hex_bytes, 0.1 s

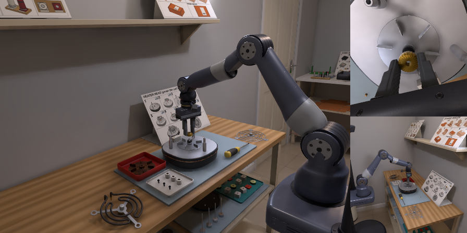R 42 432 1072, 0 100 1, -85 0 -53, 28. Base. Camera 571, -2 31 95, 100 5 0

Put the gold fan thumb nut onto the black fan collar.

800800800800800800FFF800800800
